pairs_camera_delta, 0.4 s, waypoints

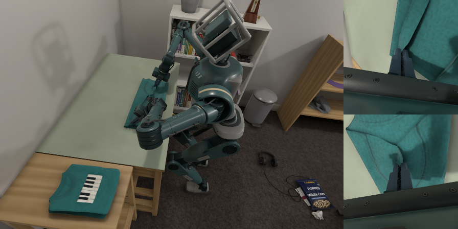R -107 -200 1302, -40 62 67, 91 37 20, 4. L -214 41 1060, -73 42 54, 67 58 46, 3. Base. Camera 826, 9 -70 -71

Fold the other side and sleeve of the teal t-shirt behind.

R: position x=+0 y=+0 z=+0 rotation rx=+0.0 ry=+0.0 rz=+0.1 grip=+36 | L: position x=+0 y=+0 z=+0 rotation rx=-0.3 ry=-0.1 rz=-0.5 grip=+29 | base forward=+0 left=+0 turn_left=+0.0
